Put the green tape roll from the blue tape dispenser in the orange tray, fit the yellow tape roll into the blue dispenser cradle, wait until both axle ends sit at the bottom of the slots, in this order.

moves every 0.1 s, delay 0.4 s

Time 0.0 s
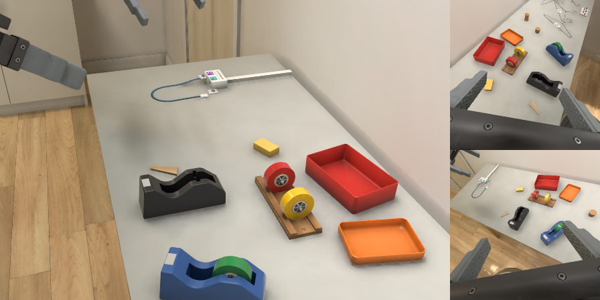C533 R454553369546562564581500442110e405478273 L478576480552557437420507441110e383548545

hold
R500499498e495497502 L501502494500499500500
R500498495e487492504 L502506485500497500494
R500496489e478489503 L505512472500494501500
R499494483e476493494 L506517462500491502492
R498492477e479505478 L508521453500489502500
R498491473e484520464 L509523450501488502496
R499490469e486530455 L509523447501488502500
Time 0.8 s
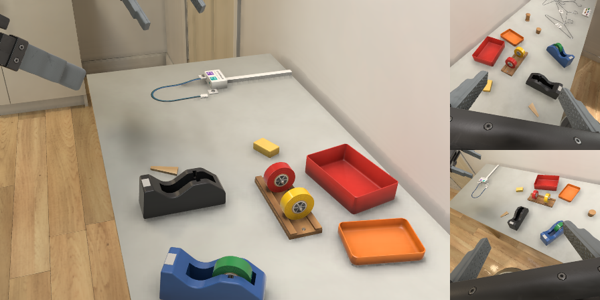C533 R454552368546562564581500442110e401475274 L479579474554558439422506438104e387553544

R499489466e486536453 L510523446500488502496e565527466
R499488466e487538456 L509522447500488502500e564509463
R498488467e487539461 L508523448500488503496e565496459
R498489469e488537467 L508522449500488503500e567487452
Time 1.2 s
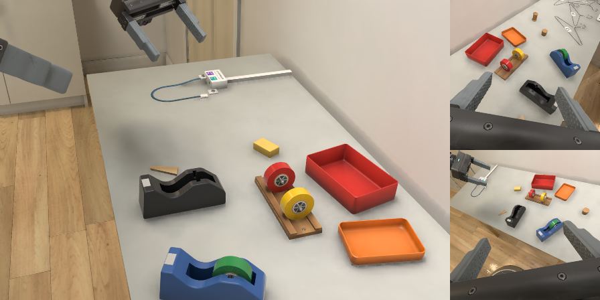C533 R453549358546562564581500442110e394482262 L482588455561560448433504426096e408569537

R498490470e488533474 L508522449500488502496e566479444
R499491474e491528479 L508523448501488502500e566471434
R499492478e494524484 L507524448501488502495e561462423
R500495485e498518490 L507523448501488503500e553453415
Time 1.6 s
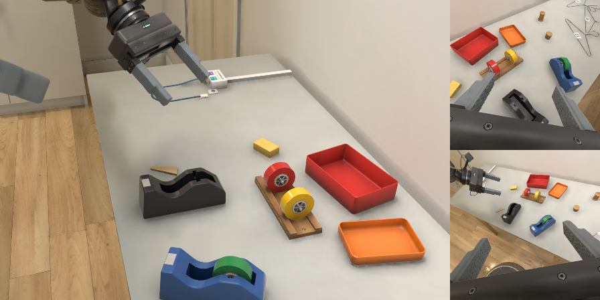C533 R453544344546562564581500442110e389497245 L486597434566562458445502416088e434570521

R500497491e499512494 L507523449500488503496e543450407
R499498497e500506497 L508524450501488503500e531453401
L507524451501488503497e518461402
L506523452500488503500e508471406
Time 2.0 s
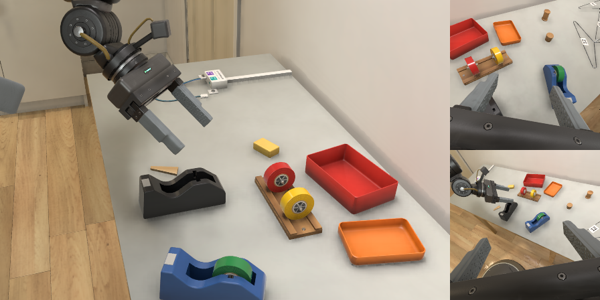C533 R453541335546562564581500442110e386507238 L490606413571564469459501409079e458557492

L505521455500489502500e499478417
R500500500 L504517464500491502500e494485433
L502512474500494502500e492487452
L501506485e494491472
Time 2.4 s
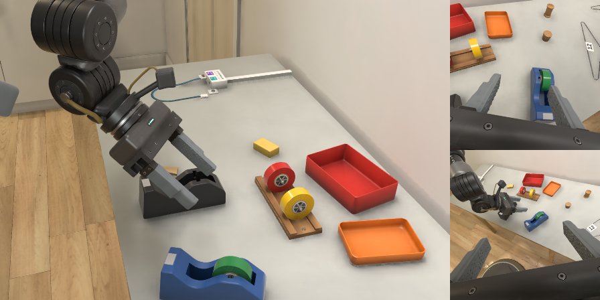C533 R452540334546562564581500442110e386508238 L493615394573566481475500403072e467541455

L500503494500499501500e498498490
Le500502498
hold
hold
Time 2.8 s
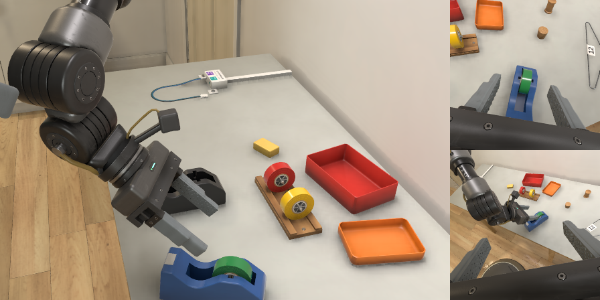C533 R452541334546562564581500442110e386509238 L495620382573567488484500401072e465536434

L504505499500500500490e499498497
L509511498500500500481e499498497
L512515498e500503498
L513516498500501500478
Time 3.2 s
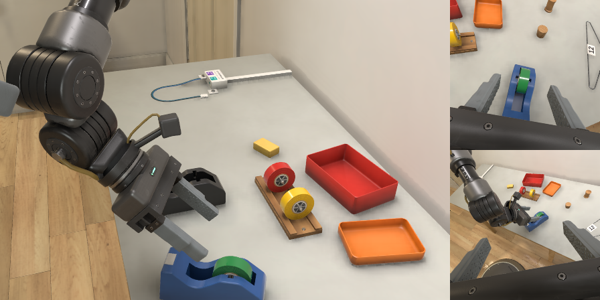C533 R453541334546562564581500442110e386509238 L495621382573568488484500401072e465536433

L513517498
L513516498500501500493
L511514498
L509511499
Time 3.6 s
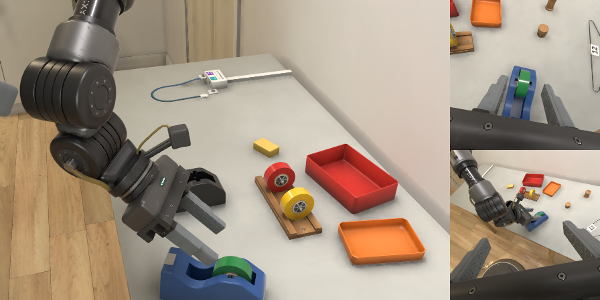C533 R452541334546562564581500442110e386509238 L499626381573568488484500401043e465537433

L505506500
L502502500
hold
L499500500500500500464
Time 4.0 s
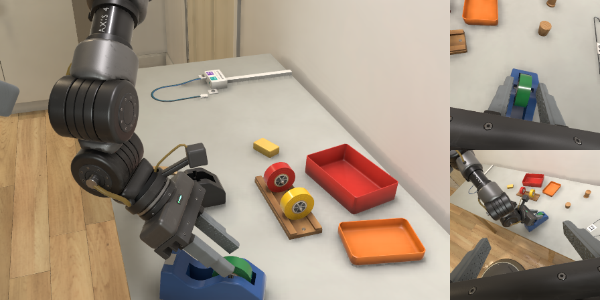C533 R453541334546562564581500442110e386509238 L504632380573568488483500401036e466543434

hold
hold
L500500500
hold
hold
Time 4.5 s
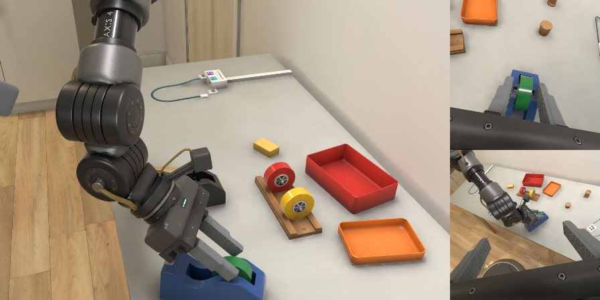C533 R452540334546562564581500442110e386509238 L504632380573568488483500401035e466543434

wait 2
L500492500
L500483500
L500472500500499500500
L502467502500497499500
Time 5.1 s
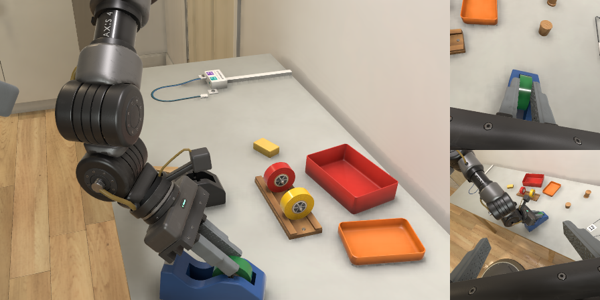C533 R452541334546562564581500442110e386509238 L504632380573568488483500401018e466543434

L512464506500496499500e496473503
L525466511500494499500e497476510
L539477517500494499500e500487517
L548490521500494499500e502498520
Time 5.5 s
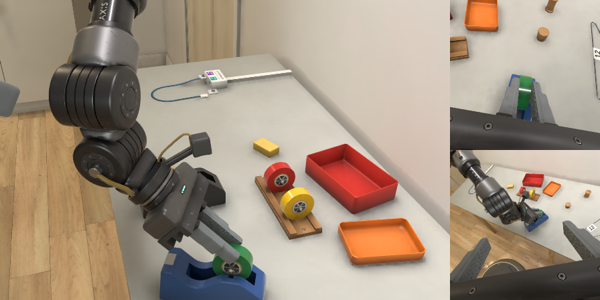C533 R453541334546562564581500442110e386509238 L505623380573567489484500401018e465536435

L552498523499495499500e504506518
L553500523499495498500e503508516
L553500523500495498500
L552500523500495498500
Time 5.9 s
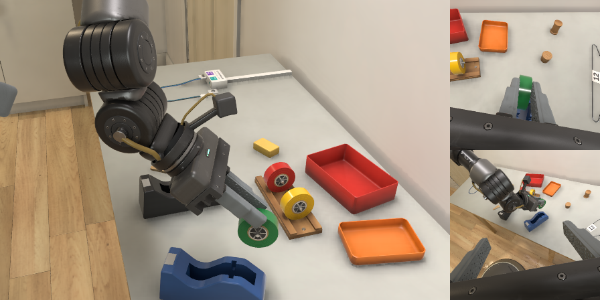C533 R452541334546562564581500442110e386509238 L518613386574567495492501400018e465531440

L552499523500495499500
L552501523500495499500
L551507522500495498500
L547515520499495498500
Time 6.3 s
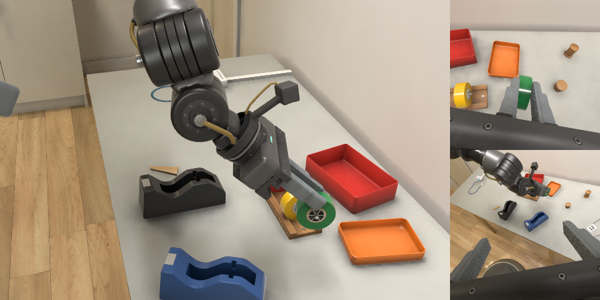C533 R452540334546562564581500442110e386509238 L539613396576565500500500400018e466535445

L535525515499495498500e502539485
Re500500500 L523532511500495498500e499542483
L511532505500496498500
L504522502500497498500
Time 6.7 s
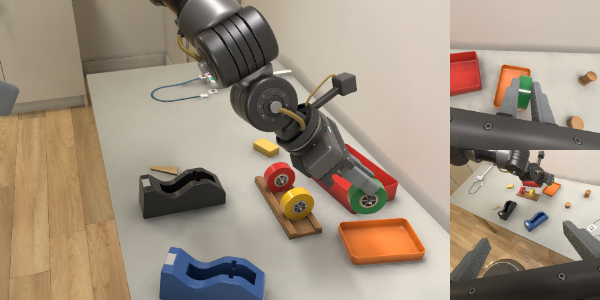C533 R453540334546562564581500442110e386509238 L559616405576564505507500400018e467543442

L499513500
hold
hold
hold
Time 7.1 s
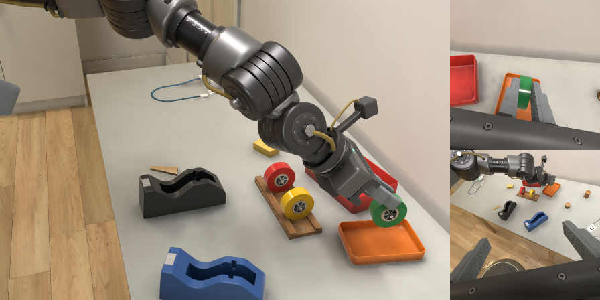C533 R453541334546562564581500442110e386509238 L565627408577563509512500401018e467557436

L499508499
L499516499
L498518498
L499514499500500500500
L499510499
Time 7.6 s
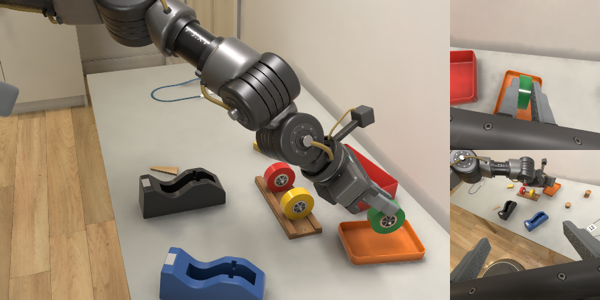C533 R453541334546562564581500442110e386509238 L565628408578562510513500401018e467558436

L499507499e499510500
L500503500
L500503501500500501522
hold
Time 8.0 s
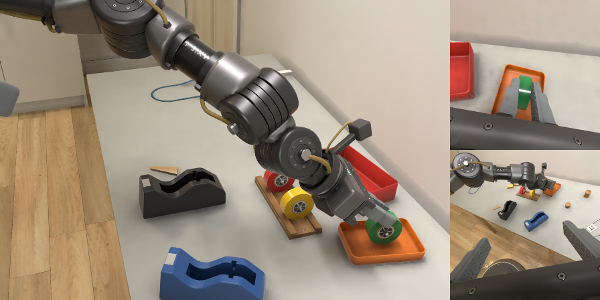C533 R453541334546562564581500442110e386509238 L565635407577563510513500401018e466563434

hold
hold
hold
hold
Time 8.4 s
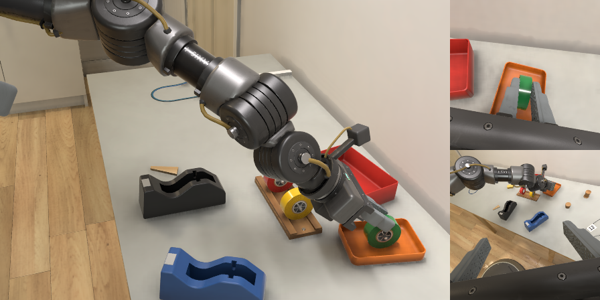C533 R452540334546562564581500442110e386508238 L565635407577563510513500401018e466565435

hold
hold
hold
L497490500
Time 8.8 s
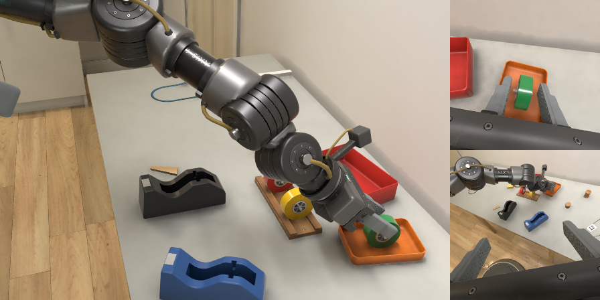C533 R453541334546562564581500442110e386509238 L565636407577563510513500401040e466565434

L493478499
L486466501500498500500
L479463504500495501500
L467470511500494502500
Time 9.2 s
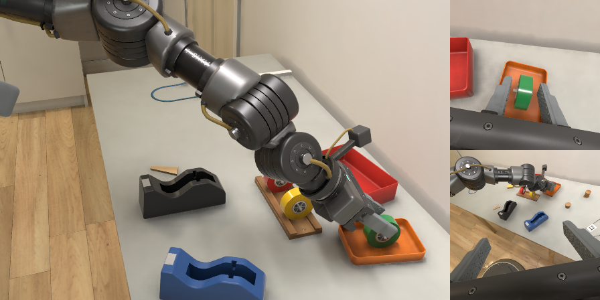C533 R453541334546562564581500442110e386509238 L564635407577563510513500401040e466564435

L456482519500494502500
L450495525500494502500e501483534
L449501526500494501511
L453508524500494502500
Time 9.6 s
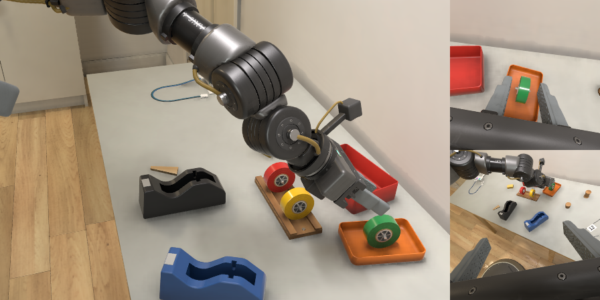C533 R452541334546562564581500442110e386509238 L556622408576564514518500402040e468551444

L460512520500495502520
L470514515500495502500
L479513511e501501500
L489508506
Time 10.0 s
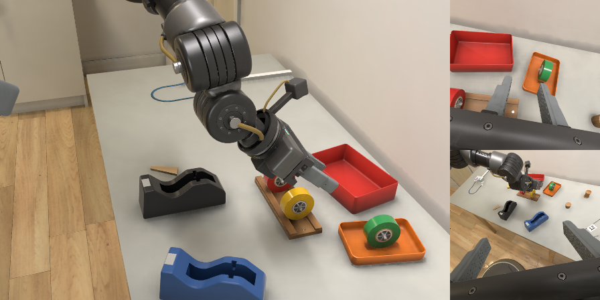C533 R452540335546562564581500442110e386509238 L536621418574565519525500403050e468547456

hold
L499501500
hold
L500501500500499500500
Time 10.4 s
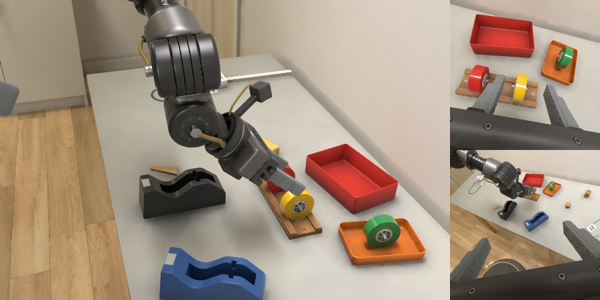C533 R453540334546562564581500442110e386508238 L527626422572566522529500404060e468547458

hold
hold
hold
L503505501500500500492
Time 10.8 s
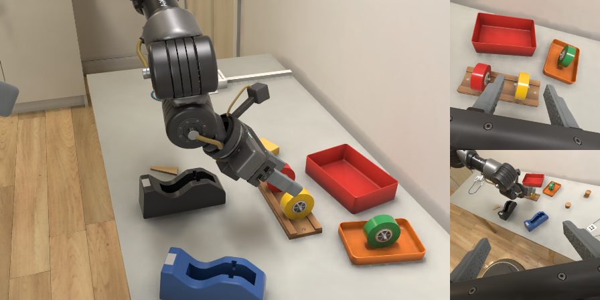C533 R453541334546562564581500442110e386508238 L527626422572566522530500404060e468547458

L507511502500500500482
L510515504
L511516504500500500482
L510514503
L507511502
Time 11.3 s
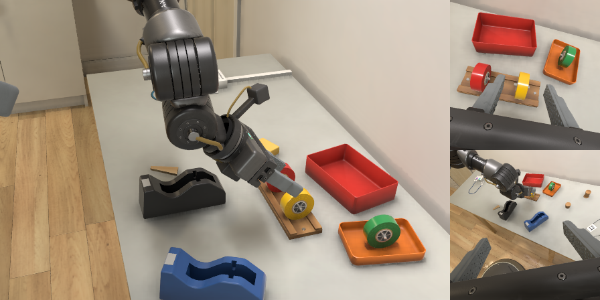C533 R452540334546562564581500442110e386508238 L528627422572566522530500405060e468549458

L503506501500501500500
L501502501
hold
L500499500500500500464
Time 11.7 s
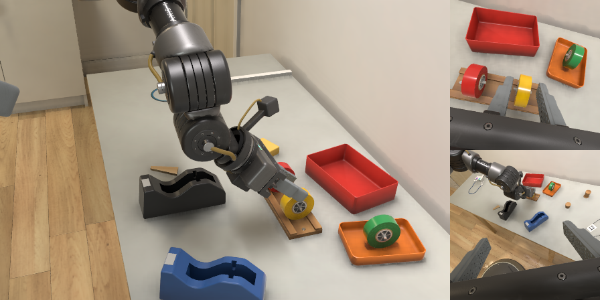C533 R453541334546562564581500442110e386508238 L532633424571566523530500405036e468553458

hold
hold
L500500500
hold
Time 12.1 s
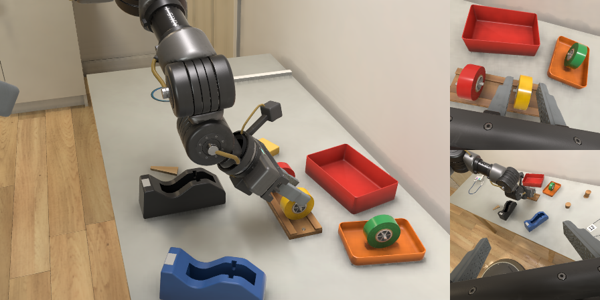C533 R452540334546562564581500442110e386508238 L532634424572566522529500404036e468553458

hold
hold
hold
L500491500500501500500
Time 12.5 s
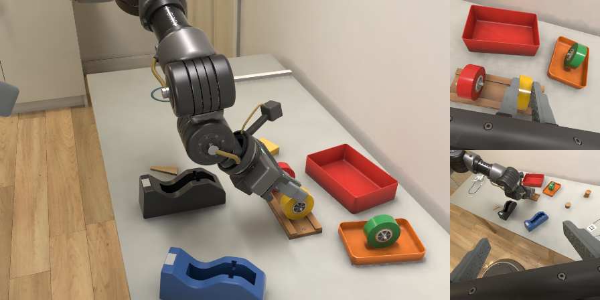C533 R452541334546562564581500442110e386508238 L532634424572566522529500404018e468553458

L500480500500502500500
L500466499499505500500
L497460495500508501500
L490462484500511501500e497470509
L482471471500513501500e497475501
L475483460500513500500e499484489
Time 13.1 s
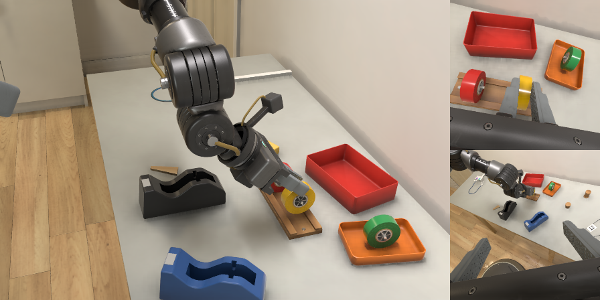C533 R453541334546562564581500442110e386509238 L532627424572566520526500404018e467548461

L471494455500512500500e501493480
L469501453500511501500
L469502453500511501500
L469502454500511501500
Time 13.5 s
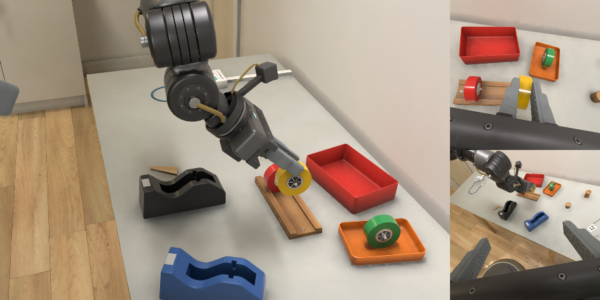C533 R452540335546562564581500442110e386509238 L526615414574567508510500401018e466539462

L469502454499511500500
L472504459499510500500
L476508466500508500500
L484512477500505501500
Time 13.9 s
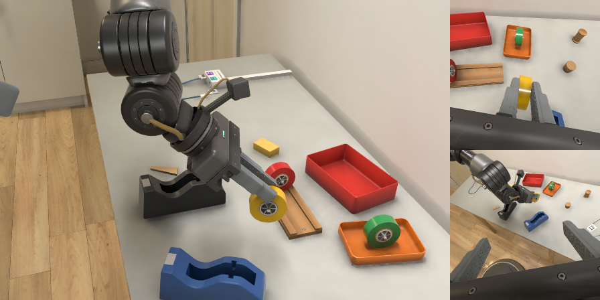C533 R453541334546562564581500442110e386508238 L514616395574568496495500400018e467538451

L492513489
L498509497500501500500
hold
hold
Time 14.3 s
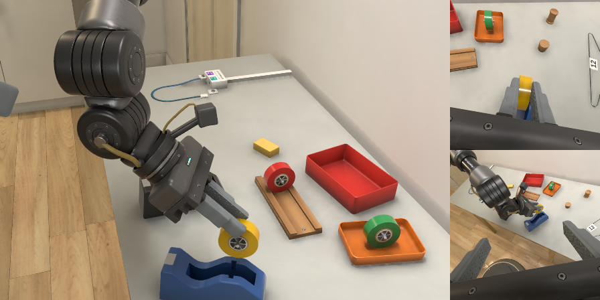C533 R452541334546562564581500442110e386508238 L505619381573568488484500401018e467541441

hold
hold
L500501500
L500503501e500500499
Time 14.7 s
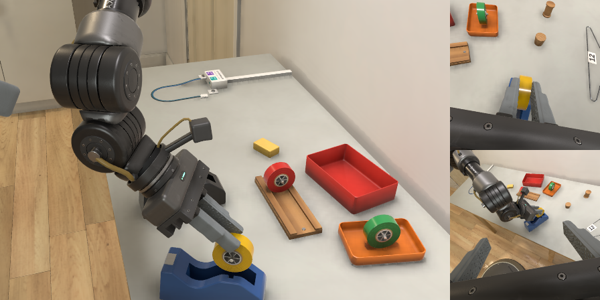C533 R453540334546562564581500442110e386508238 L504621380572568487483500401018e467543440

L499505501e500501498
L500505500e500502498
L500505499
L500505500
L499506500
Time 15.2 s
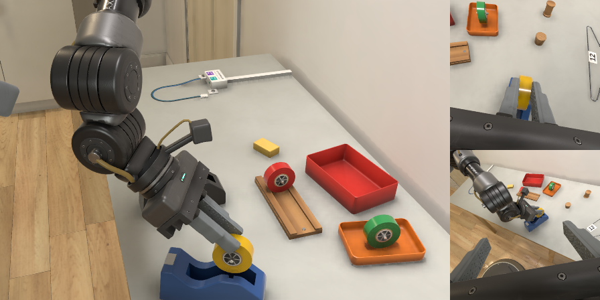C533 R453541334546562564581500442110e386508238 L504622380573568488483500401018e467543440

L500506501
L500506500
L500505500
L499505500
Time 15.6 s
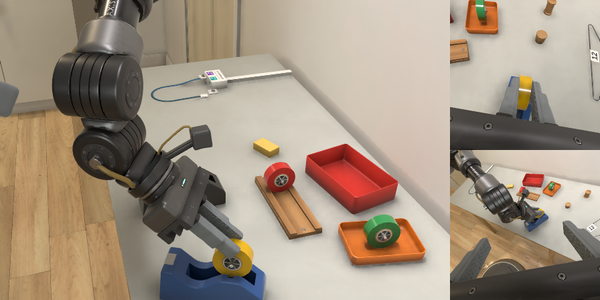C533 R453540334546562564581500442110e386509238 L504624380572568488483500401018e467544440

L500505500
L500506500
L500506500
L500505500
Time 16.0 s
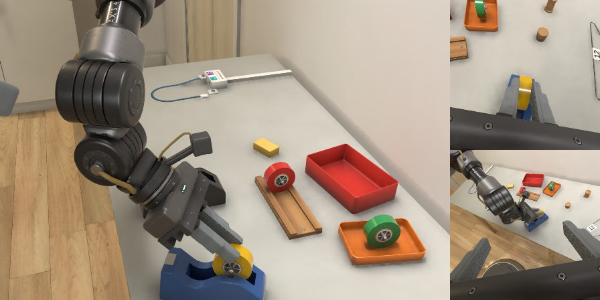C533 R453541334546562564581500442110e386509238 L504627380572568488483500401018e467546440

L500505500
L500505500
L500507501
L500506500
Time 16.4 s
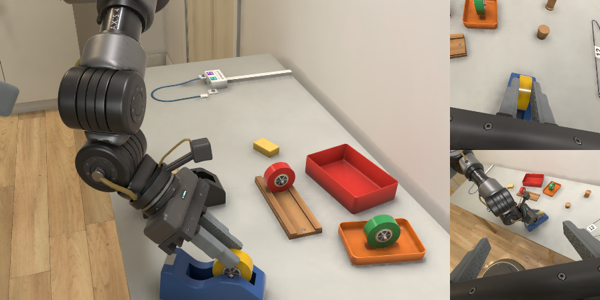C533 R453541334546562564581500442110e386509238 L504629380572568487483500401018e467548440

L500505500
L500503500
hold
hold
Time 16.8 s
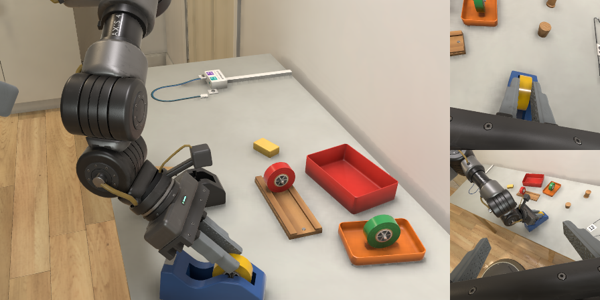C533 R453541334546562564581500442110e386509238 L504631380572568488483500401018e467550440

hold
L500502500500500500522
hold
hold
hold
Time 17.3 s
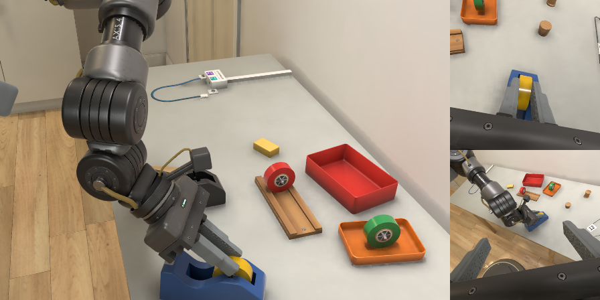C533 R452540334546562564581500442110e386509238 L504632380573568487483500401018e467550440

hold
hold
L498495501
L495488502
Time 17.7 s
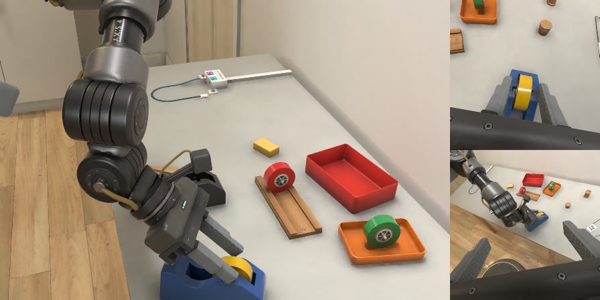C533 R452541334546562564581500442110e386509238 L504632380573568487483500401040e467551439

L491479502500500500514
L486471502e497469492
L483468502500500500529e493453486
L483468503e489447481
L485473503500500500514e488453485
L489480503e489465488
